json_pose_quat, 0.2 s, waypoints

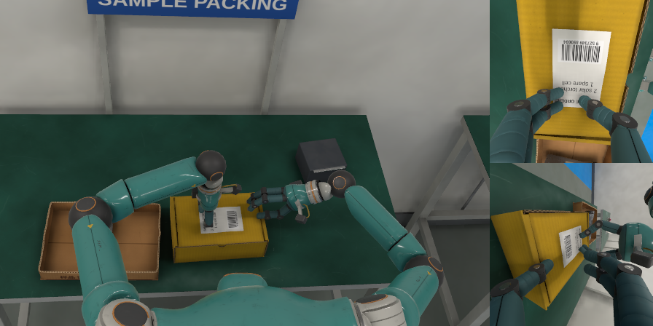R 473 -94 908, 2 88 -48, 1 48 88, 45, tips 0 -36 145, 12 26 147, -12 26 147. L 476 38 881, 5 -2 -100, -100 -2 -5, 22, tips 0 20 145, 12 -19 146, -12 -20 147. Base. Camera -393 185 2250, 60 -15 -79, -11 -99 11
{"right": {"position": [0.473, -0.094, 0.908], "rotation": [0.007, 0.011, 0.860, 0.510], "gripper": 0.045, "thumb": [0.000, -0.036, 0.145], "index": [0.012, 0.026, 0.147], "middle": [-0.012, 0.026, 0.147]}, "left": {"position": [0.476, 0.038, 0.881], "rotation": [0.011, -0.715, 0.699, -0.025], "gripper": 0.022, "thumb": [0.000, 0.020, 0.145], "index": [0.012, -0.019, 0.146], "middle": [-0.012, -0.020, 0.147]}, "base": [0.000, 0.000, 0.000]}

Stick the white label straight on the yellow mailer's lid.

{"right": {"position": [0.475, -0.130, 0.930], "rotation": [0.007, 0.010, 0.859, 0.512], "gripper": 0.076, "thumb": [0.000, -0.056, 0.143], "index": [0.012, 0.038, 0.146], "middle": [-0.012, 0.038, 0.147]}, "left": {"position": [0.477, 0.036, 0.889], "rotation": [0.012, -0.716, 0.698, -0.028], "gripper": 0.025, "thumb": [0.000, 0.022, 0.146], "index": [0.012, -0.020, 0.146]}}
